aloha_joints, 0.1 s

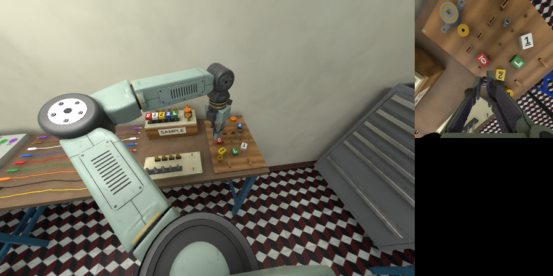R joints -47 109 82 113 70 89 -20, 655 -98 87, 1 0 -100, -74 -68 0, 10. Torso joints 594. Base. Head -7 47. Camera 235 -9 515, 68 -8 -73, -12 -99 0
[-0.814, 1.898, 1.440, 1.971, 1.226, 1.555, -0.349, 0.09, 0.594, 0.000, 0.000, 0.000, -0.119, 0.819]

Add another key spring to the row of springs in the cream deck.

[-1.004, 1.859, 1.374, 2.102, 1.227, 1.594, -0.093, 0.05, 0.594, 0.000, 0.000, 0.000, -0.119, 0.817]
